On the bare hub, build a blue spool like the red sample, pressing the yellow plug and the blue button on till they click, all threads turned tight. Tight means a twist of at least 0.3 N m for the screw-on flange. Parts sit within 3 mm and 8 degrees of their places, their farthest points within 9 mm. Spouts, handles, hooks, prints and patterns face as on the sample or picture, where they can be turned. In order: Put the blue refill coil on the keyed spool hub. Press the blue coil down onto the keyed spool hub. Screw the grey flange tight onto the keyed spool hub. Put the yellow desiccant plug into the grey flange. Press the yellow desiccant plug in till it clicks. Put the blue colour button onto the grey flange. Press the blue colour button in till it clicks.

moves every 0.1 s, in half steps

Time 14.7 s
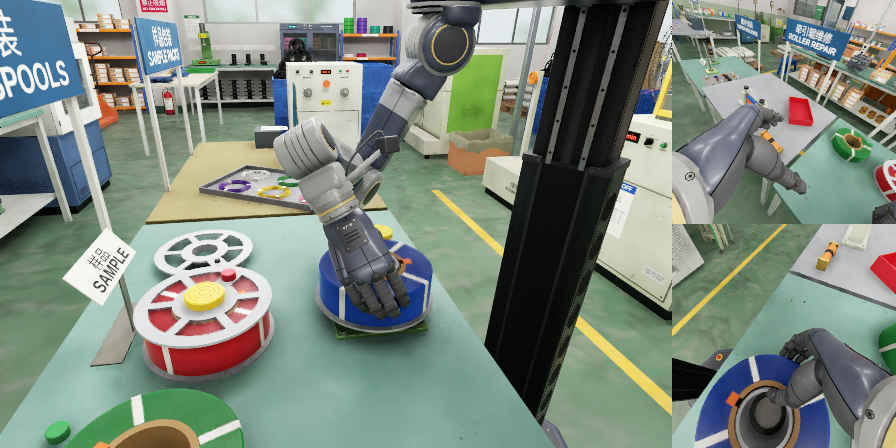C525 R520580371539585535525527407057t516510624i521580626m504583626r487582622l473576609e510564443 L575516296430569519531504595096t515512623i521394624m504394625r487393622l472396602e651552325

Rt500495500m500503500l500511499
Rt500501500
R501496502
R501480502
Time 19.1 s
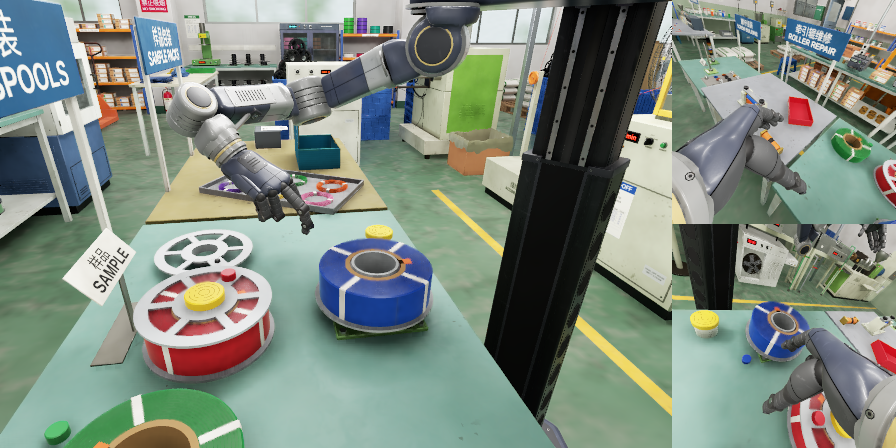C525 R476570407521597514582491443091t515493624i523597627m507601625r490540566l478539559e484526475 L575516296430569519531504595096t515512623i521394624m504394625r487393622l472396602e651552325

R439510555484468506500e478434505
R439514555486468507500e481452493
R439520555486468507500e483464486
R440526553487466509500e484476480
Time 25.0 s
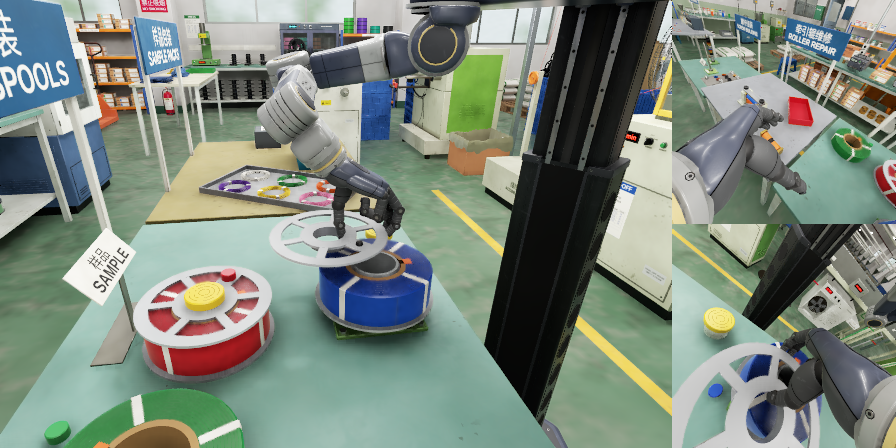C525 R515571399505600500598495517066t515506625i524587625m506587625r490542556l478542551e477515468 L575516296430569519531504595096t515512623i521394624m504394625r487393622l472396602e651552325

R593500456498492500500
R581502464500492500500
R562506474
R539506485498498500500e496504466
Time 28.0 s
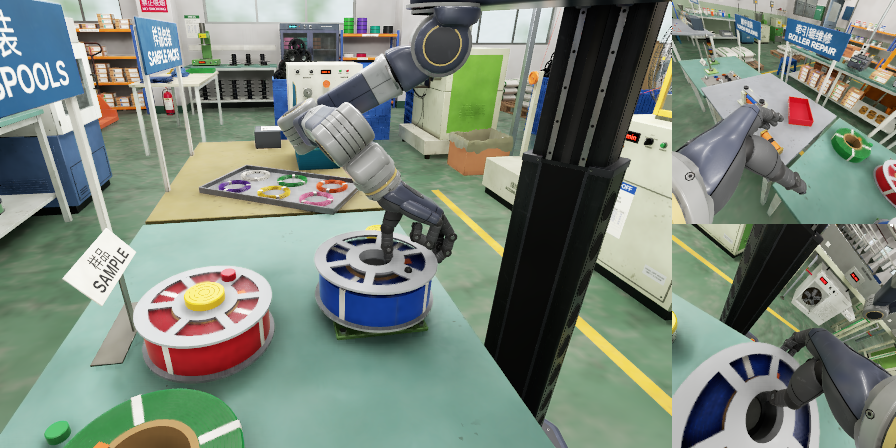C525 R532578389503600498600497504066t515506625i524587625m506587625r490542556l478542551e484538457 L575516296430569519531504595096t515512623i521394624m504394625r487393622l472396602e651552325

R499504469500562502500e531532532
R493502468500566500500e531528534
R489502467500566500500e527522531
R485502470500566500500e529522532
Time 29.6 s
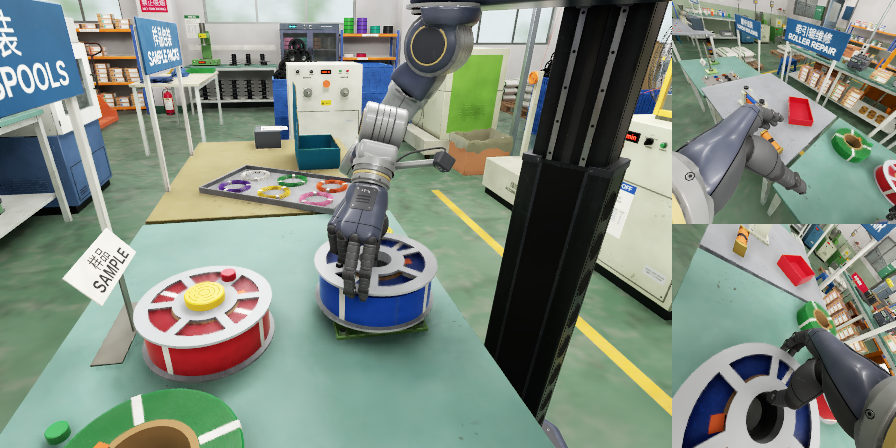C525 R510578373497600497467496406066t515506625i524587625m506587625r490542556l478542551e516563470 L575516296430569519531504595096t515512623i521394624m504394625r487393622l472396602e651552325

R471502518500564500500
R474502523502564500500
R475502527502566500500
R478502530500566500500
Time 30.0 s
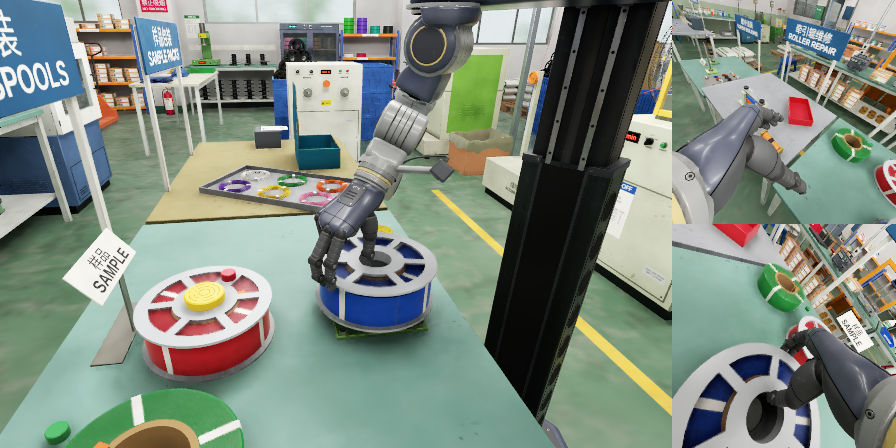C525 R503578378496600499421496438066t514506624i524587625m506587625r490542556l478542551e526568463 L575516296430569519531504595096t515512623i521394624m504394625r487393622l472396602e651552325

R482502531500564500500
R486502534502564500500
R489500536502566500500e577522444
R494500535500566500500e604518436
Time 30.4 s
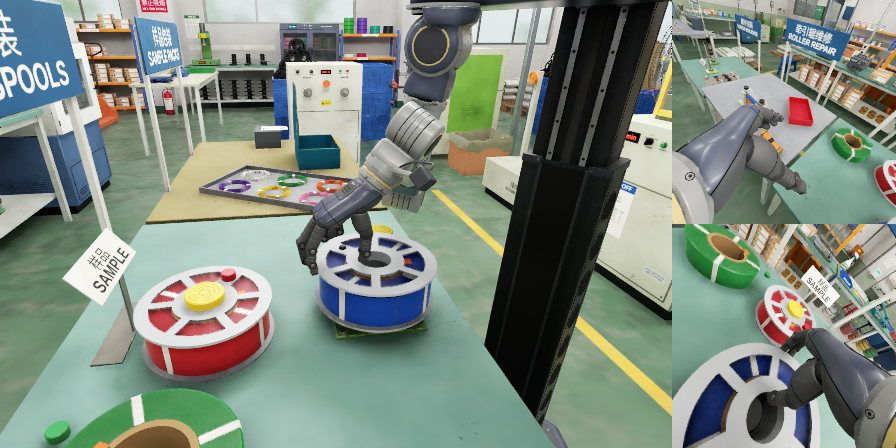C525 R500578385496600501401496484066t514506624i524587625m506587625r490542556l478542551e538573454 L575516296430569519531504595096t515512623i521394624m504394625r487393622l472396602e651552325

R499502537500566500500e631506426
R505502540502566500500e644488415
R509500539502566500500e634472411
R514500536502564499500e616458411
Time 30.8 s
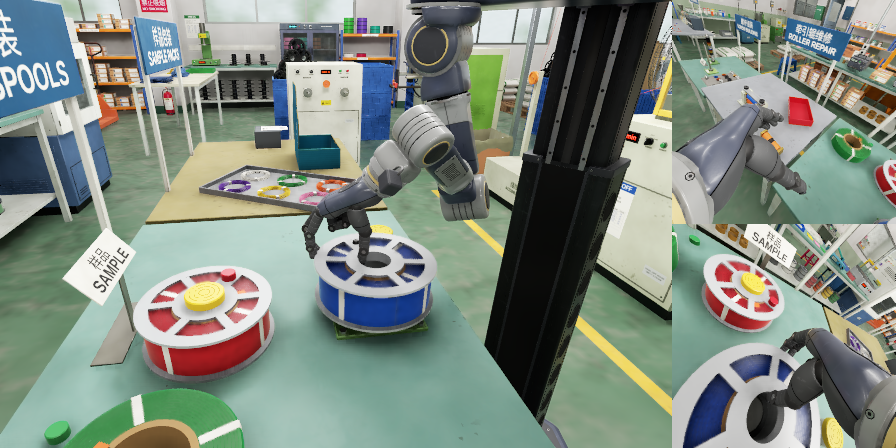C525 R501579394497600503406496534066t514506624i524587625m506587625r490542556l478542551e567571437 L575516296430569519531504595096t515512623i521394624m504394625r487393622l472396602e651552325

R516502535500564498500e601444411
R521502532500564500500e587434410
R524500528500564500500e570428412
R525500524500560498500e553428418
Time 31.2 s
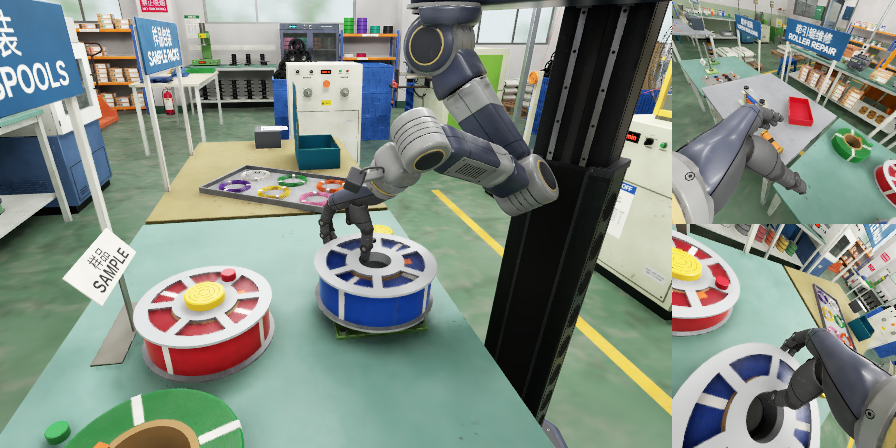C525 R505579400499600504433496574066t514506625i524587625m506587625r490542556l478542551e586558418 L575516296430569519531504595096t515512623i521394624m504394625r487393622l472396602e651552325

R526502521500554498500e536434428
R525500516500550500500e515452446
R524500512500546500500
R522500509500540498500
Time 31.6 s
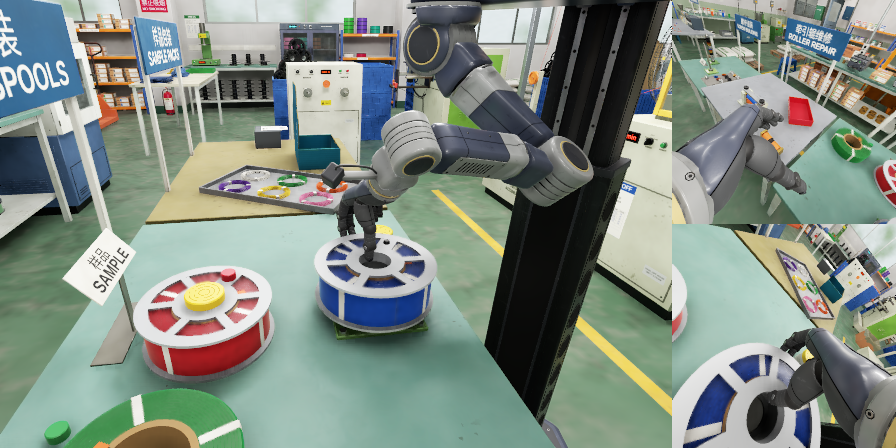C525 R510579403500600504464496593066t514506624i524587625m506587625r490542556l478542551e591547406 L575516296430569519531504595096t515512623i521394624m504394625r487393622l472396602e651552325

R522500509499536498500
R521500507498534500500
R518500504500530500500
R510500502500526498500
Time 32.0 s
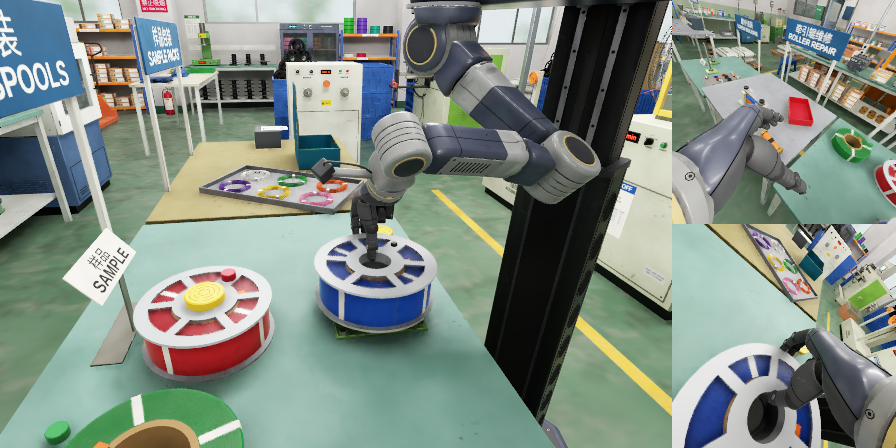C525 R513579404501600504487496599066t513506624i525586625m507587625r490542556l478542551e590544401 L575516296430569519531504595096t515512623i521394624m504394625r487393622l472396602e651552325

R505500503499524498500
Rt507541492i496481499
Rt511539493i496483499m498478496
Rt512538494
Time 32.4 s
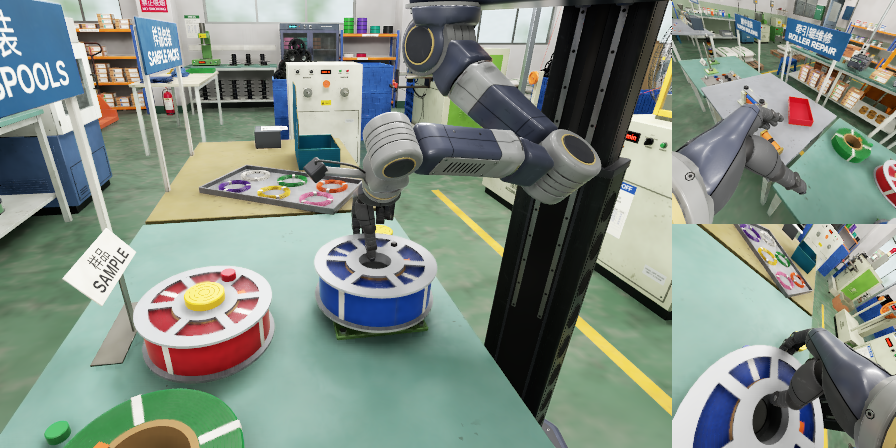C525 R513579404501600504494496600065t510507624i526586626m509588625r490542556l478542551e588543399 L575516296430569519531504595096t515512623i521394624m504394625r487393622l472396602e651552325

Rt513537494i495484499m498479496
Rt513538493i495483498
R503500503499500498500t513544490i495480498m497475495
R501500502499496498500t510533495i497485499m497482497
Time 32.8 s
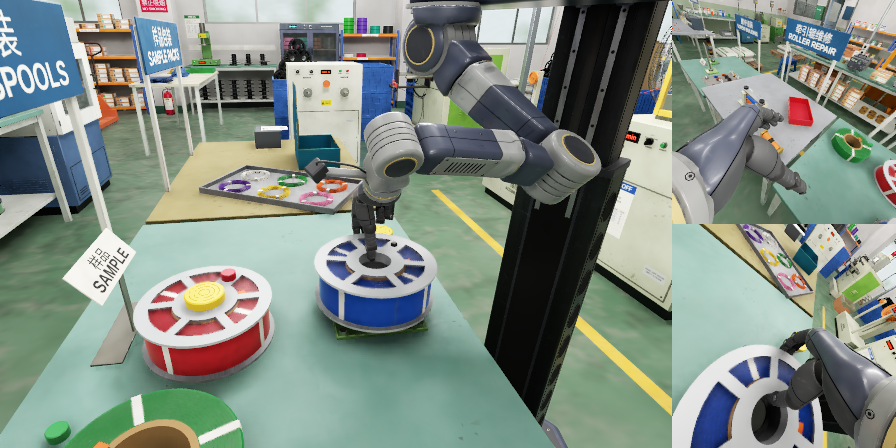C525 R513579404502600504491496600066t511506624i525586625m508588625r490542556l478542551e588543399 L575516296430569519531504595096t515512623i521394624m504394625r487393622l472396602e651552325

R501500502498498500500t503510500i499496500m499495500
Rt499499500i501501500m501501500
Rt499498500i500502500m501502500
Rt499497500i500503500m500503500
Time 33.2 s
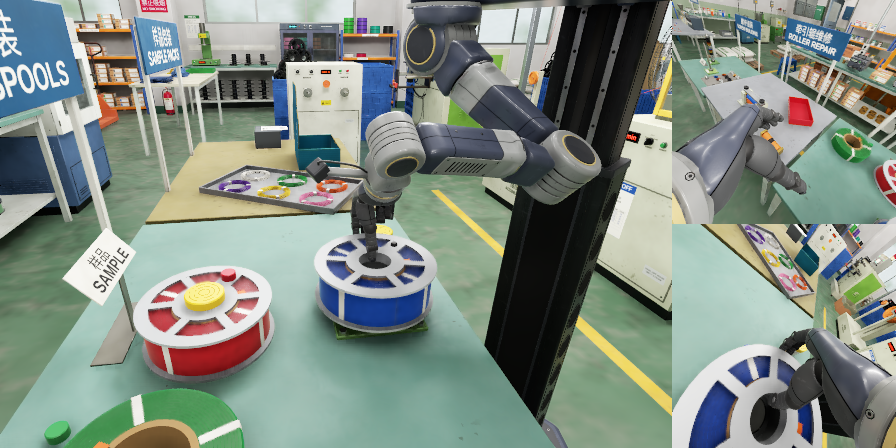C525 R513579404501600504491496599070t511504624i526588625m509590625r490542556l478542551e588543399 L575516296430569519531504595096t515512623i521394624m504394625r487393622l472396602e651552325

Rt500496500i500504500m500504500r500500501
R500500502500500500500t502489499i499511500m499512500r500498503l500500503
Rt503492500i499509500m498508500r500498506l501498505
Rt503496500i498504500m498503500r500499504l501498506
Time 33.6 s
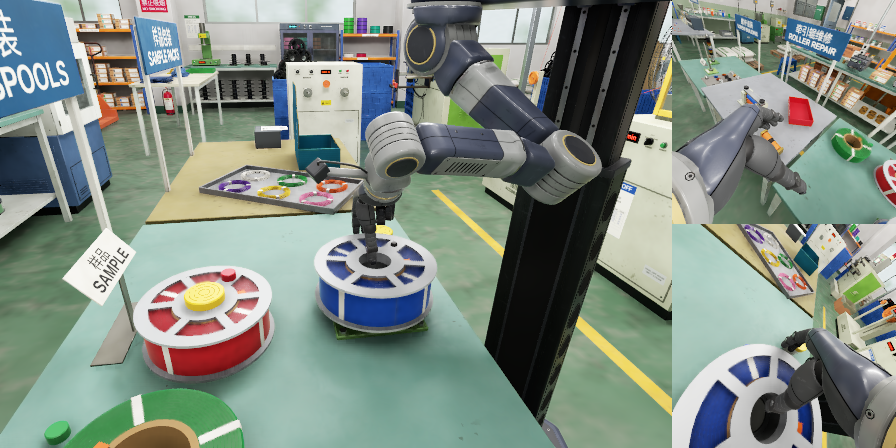C525 R513579404502600504491496600090t513494624i525599625m508600625r490540560l478541555e588543399 L575516296430569519531504595096t515512623i521394624m504394625r487393622l472396602e651552325

Rr500500503l500499503
R500496502r500500502l500500502
R501484502t501501500l500500502
R501468502m499500500r500500502
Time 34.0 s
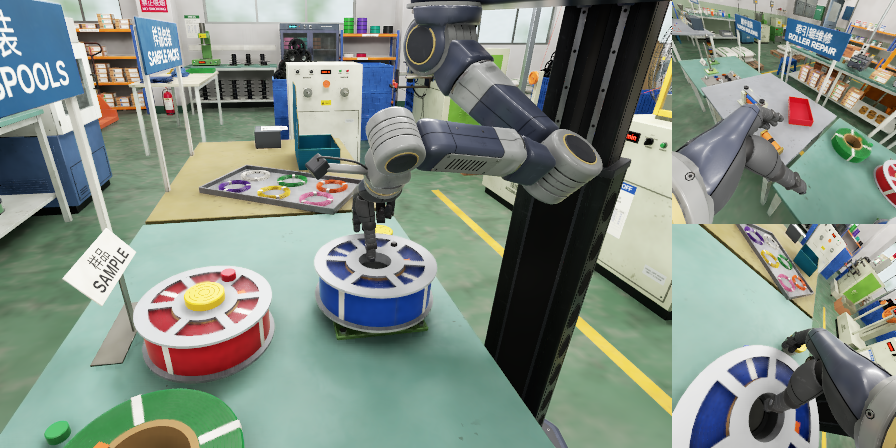C525 R513577404502600504491496600088t514495624i524598626m507598625r490541563l478540558e588543399 L575516296430569519531504595096t515512623i521394624m504394625r487393622l472396602e651552325

R501454504r500500502
R499446504r500500502l500499501
R500450502r500500502
R500462502l501499501
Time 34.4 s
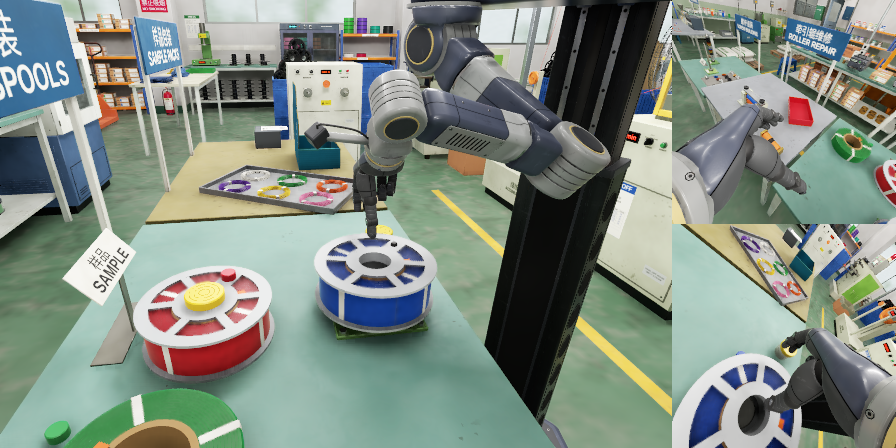C525 R513566404502600504491497600087t515496624i524598626m506598625r490540565l478539559e587539395 L575516296430569519531504595096t515512623i521394624m504394625r487393622l472396602e651552325

R499480504
R501494504
hold
hold
B500500498
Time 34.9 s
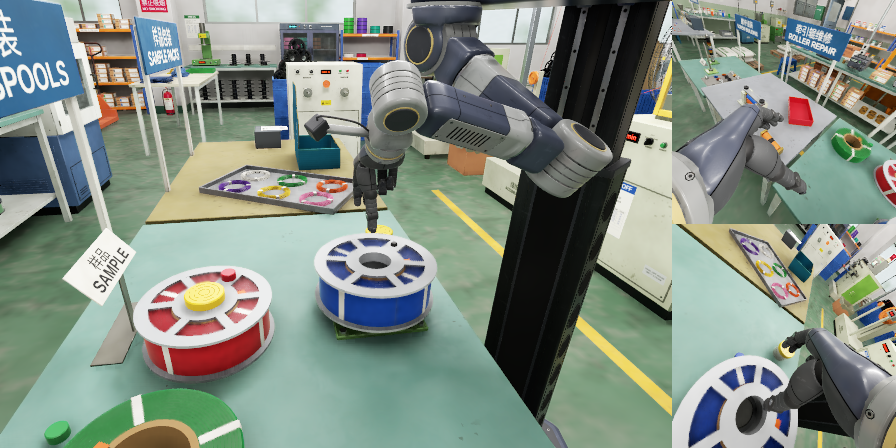C525 R513564404502600504491496600087t515496624i524598626m506598625r490540566l479539560e587538394 L575516296430569519531504595096t515512623i521394624m504394625r487393622l472396602e651552325

B498500489
B495500473
B493499457
B491499445
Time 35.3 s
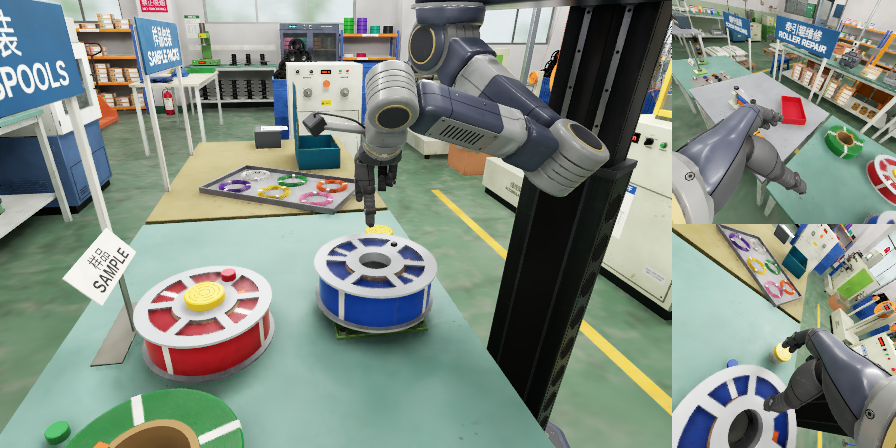C525 R514564412502600504499496600087t515496624i524598626m506598625r490540566l479539560e587538396 L567516299432569525538504592096t515512623i521394624m504394625r487393622l472396602e645552322

B489499438
B489499437
B491499443
B493499454
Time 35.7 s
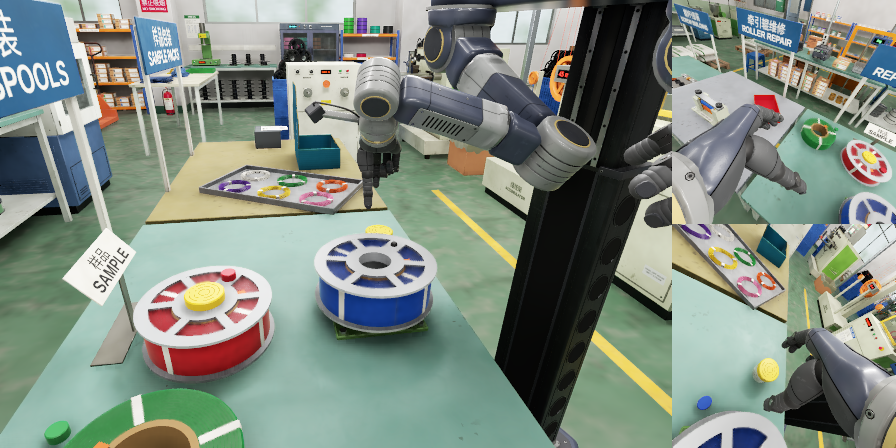C525 R517564431502600503517497598087t515496624i524598626m506598625r490540566l479539560e586538401 L548516310438569537555505584096t515512623i521394624m504394625r487393622l472396602e629552318

B495500468
B497500485
hold
hold
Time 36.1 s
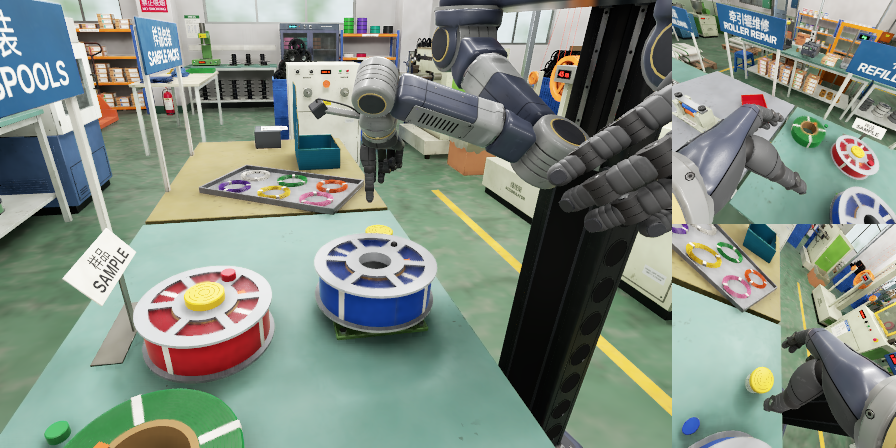C525 R519564436503600503523496597087t515496624i524598626m506598625r490540566l479539560e586538403 L543516314440569541560504580096t515512623i521394624m504394625r487393622l472396602e624552317

hold
hold
hold
Rt500499500i499501500m500496500
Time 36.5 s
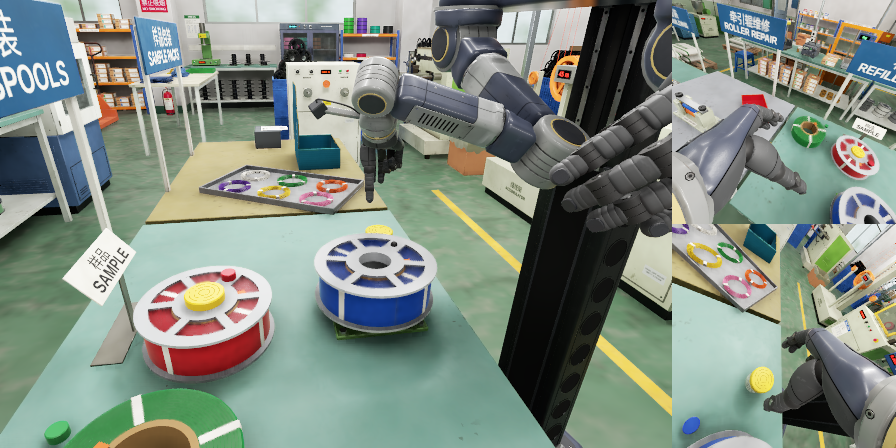C525 R519564436503600503523496597087t515496624i524598626m506598625r490540566l479539560e586538403 L543516314440569541560504580096t515512623i521394624m504394625r487393622l472396602e625552317

Rt500497500i497504500m499481495
Rt500494500i494506499m499457478
Rt500494499i493506498m500454460
Rt501495499m501468460
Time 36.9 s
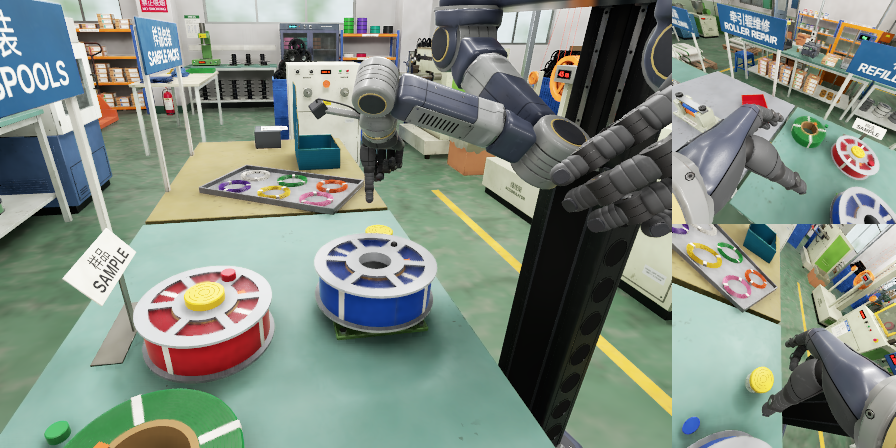C525 R519564436503600503523496597073t515490624i517604624m505550595r490540566l479539560e586538403 L543516314440569541560504580096t515512623i521394624m504394625r487393622l472396602e625552318

Rt500498499
hold
Rm500499494
R501498502m500500495
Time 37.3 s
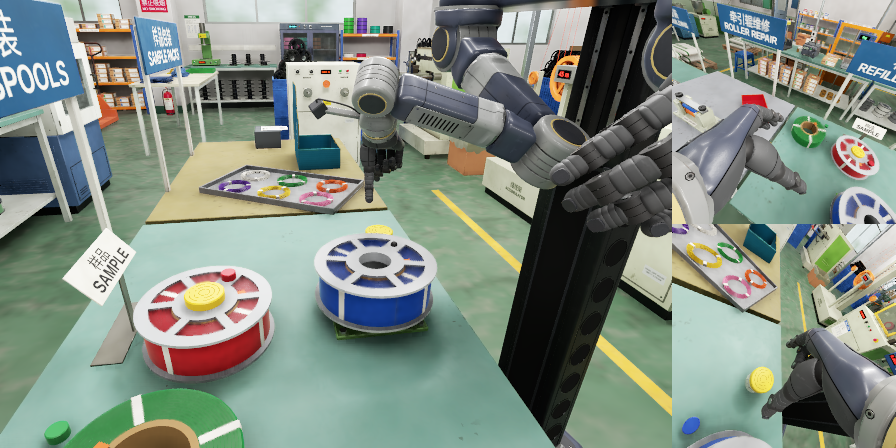C525 R519564436503600503523496597071t515488623i516604624m506544577r490540566l479539560e586538403 L543516314440569541560504580096t515512623i521394624m504394625r487393622l472396602e625552318

R501486502
R501468502
R501448502
R501434502
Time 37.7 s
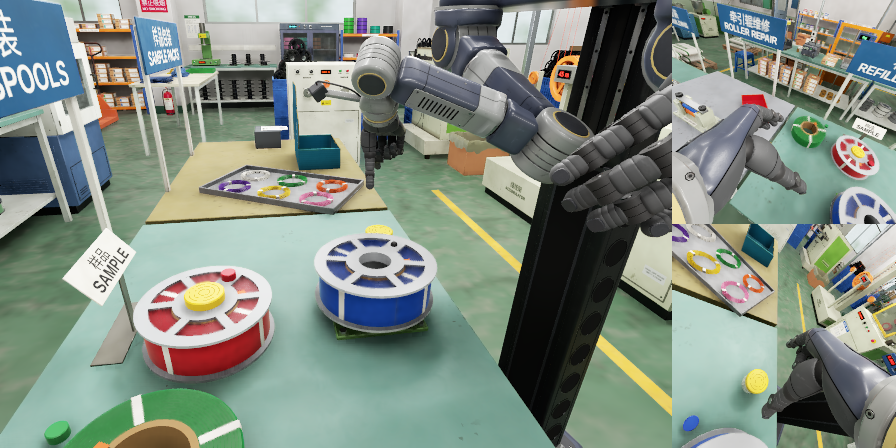C525 R519555436503600503523497597071t515488623i516604624m506544575r490540566l479539560e584535401 L543516314440569541560504580096t515512623i521394624m504394625r487393622l472396602e624552318

R501438504
R501464504
hold
hold
hold
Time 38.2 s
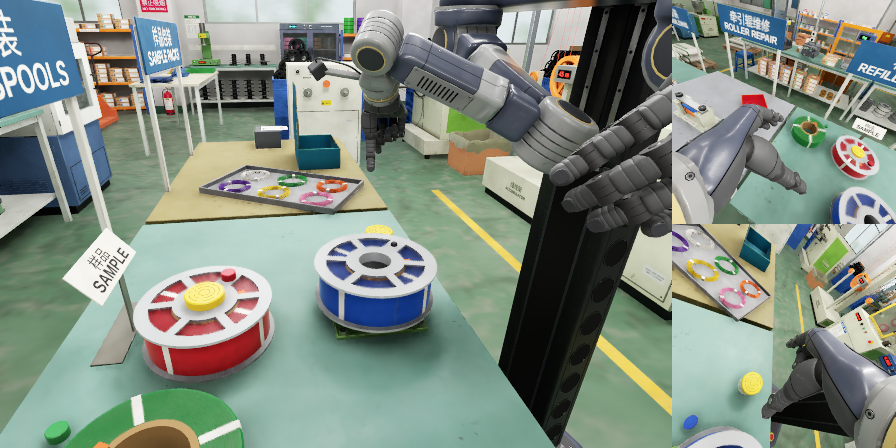C525 R519549437503600503523497597071t515488623i516604624m506544575r490540566l479539560e582530397 L543516314440569541560504580096t515512623i521394624m504394625r487393622l472396602e625552318

hold
R492504508497494505500t500508502i499493501
R482510514491486510500i499488501
R476516521488480514500i500493500
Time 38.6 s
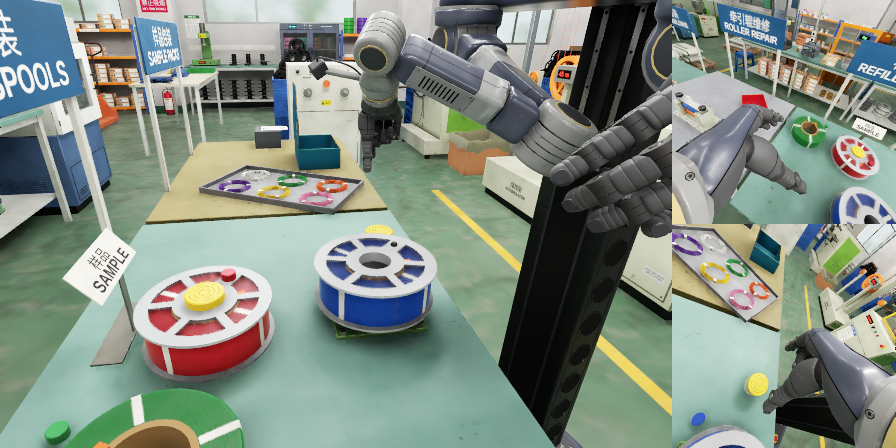C525 R516550438498600499516502599060t515494624i515594627m506544575r490540566l479539560e583531398 L543516314440569541560504580096t515512623i521394624m504394625r487393622l472396602e625552318

R474520525487476520500i500500499
R474522523487472521500i500500499
R476524521488472524500i500498500
R478526522488474524500t500506501i500489501m500500499r500500499l500500499
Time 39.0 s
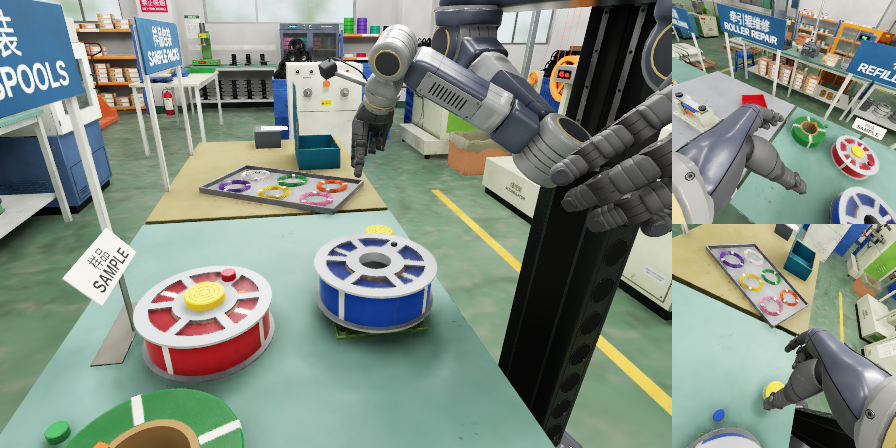C525 R510556442483598487494512599057t515497625i515593625m506544574r490540566l479539560e587537403 L543516314440569541560504580096t515512623i521394624m504394625r487393622l472396602e625552317

R481526520490474524500t500498499i500499500m500499500r499500500l500500499
R486526517492474525500t500501499l500501500
R490528516492474527500t500500499r500500501l500500501
R495530513492474527500t500502500
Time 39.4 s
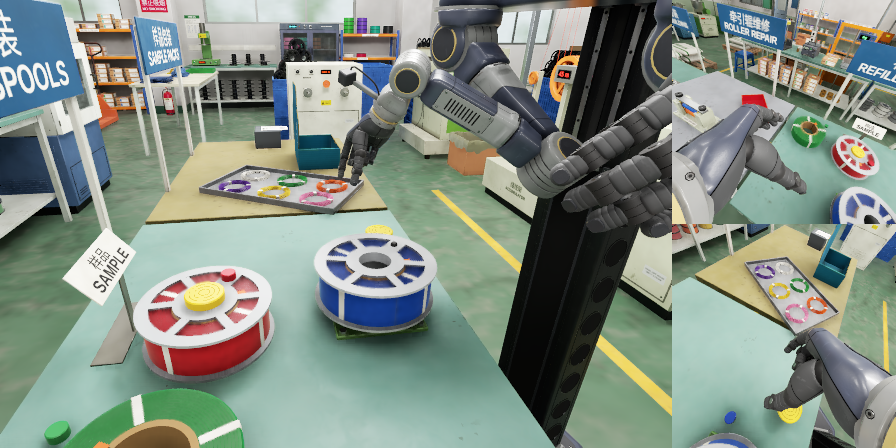C525 R506562445468591475471516595054t515499625i515592625m506543575r490540566l479539560e596547416 L543516314440569541560504580096t515512623i521394624m504394625r487393622l472396602e625552317

R498522510494480523500t500507501i500493501m500501499l500500499e557534590
R501510506497490512500t500521501i501478500m500500497r500500497l500500497e521538575
Rt500502500i500497500m500501500r500500499l500500499e487548565
R500502502500500500500t500495499i500509499m500500501r500500501l500500501e469550560
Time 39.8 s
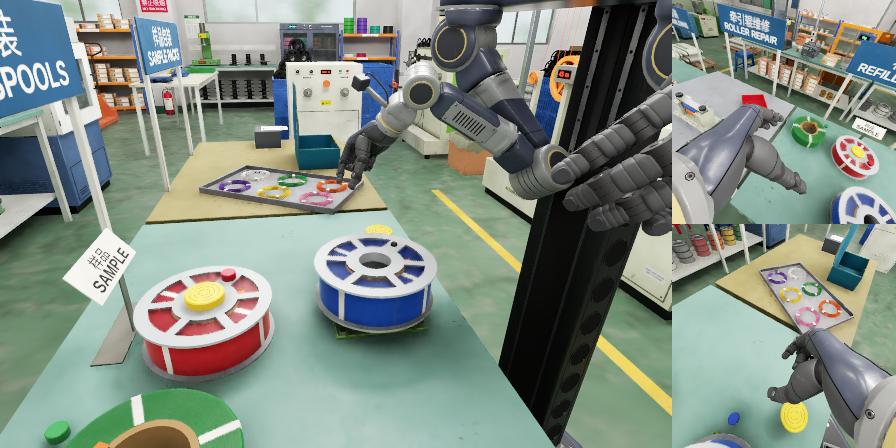C525 R505564445462588471464515592034t515512626i515578626m506543573r490540564l478539558e601557434 L543516314440569541560504580096t515512623i521394624m504394625r487393622l472396602e624552318

Rr500500502e465548561
Rr500500501e458544562
Re457538560
Re455532557
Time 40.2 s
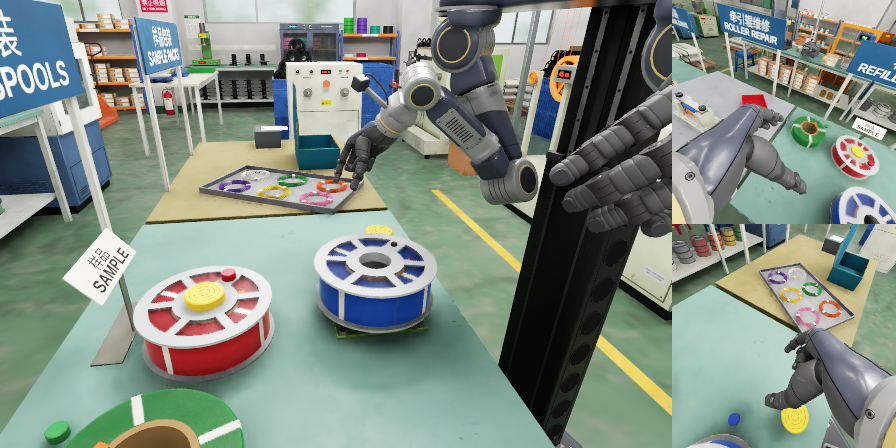C525 R505564445462588471464515592052t515501625i515592625m506544574r490540566l478539560e593566448 L543516314440569541560504580096t515512623i521394624m504394625r487393622l472396602e624552317

Re456526555
Re457520551
Re461516544
Re464512539
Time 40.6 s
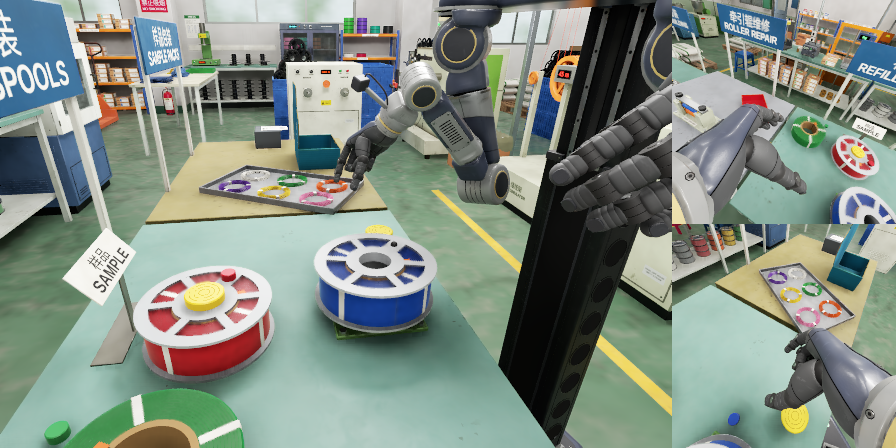C525 R505564445462588471464515592052t515501625i515592625m506544574r490540566l478539560e584571459 L543516314440569541560504580096t515512623i521394624m504394625r487393622l472396602e624552317

Re470508532
Re476506525
Re478504522
R501500502
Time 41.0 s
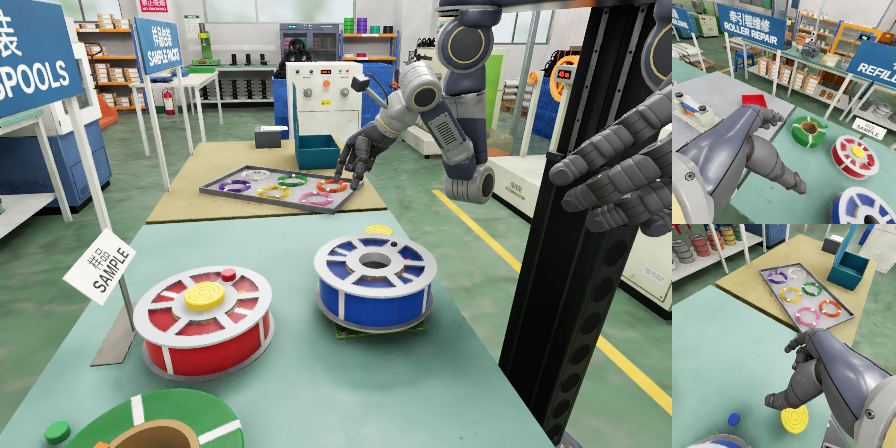C525 R505564445462588471464515592052t515501625i515592625m506544574r490540566l478539560e578573465 L543516314440569541560504580096t515512623i521394624m504394625r487393622l472396602e624552317

R504510501498494508500e562484507
R507522504496486518500e635456514
R513526505497482522500e651434532
R522530503498482524500e641410565
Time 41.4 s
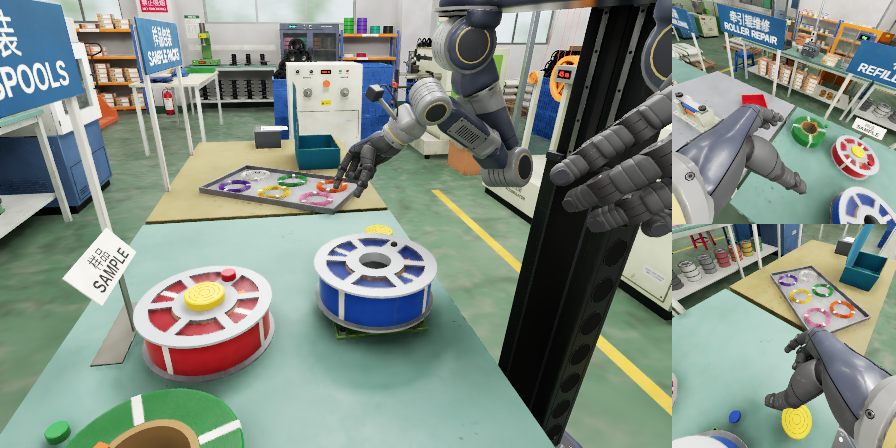C525 R507569445455582465453512587052t515501625i515592625m506544574r490540566l478539560e600565469 L543516314440569541560504580096t515512623i521394624m504394625r487393622l472396602e625552317

R530538497497482528500e623388595
R546546490499482531500e601372602
R564552480499482529500e573374589
R570546474497484520500e535408570
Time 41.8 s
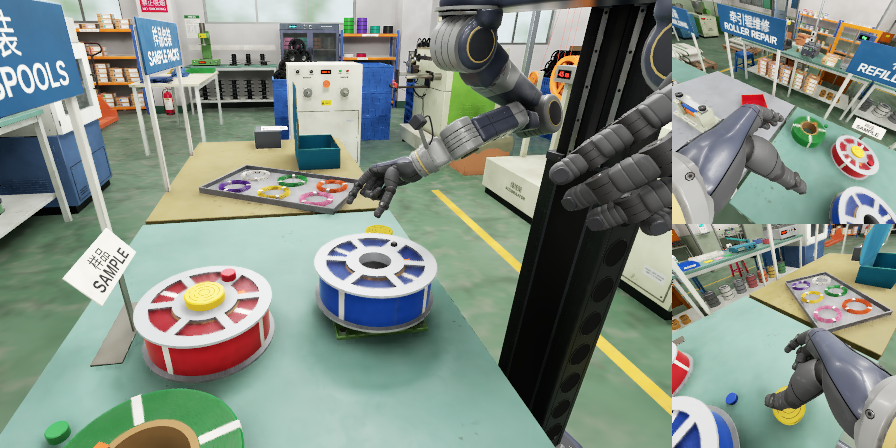C525 R515577443445573459441502581052t515501625i515592625m506544574r490540566l478539560e622539489 L543516314440569541560504580096t515512623i521394624m504394625r487393622l472396602e624552318

R559534475498490510500e499458555
R537520484499496506500e487490536
Re492498515
hold
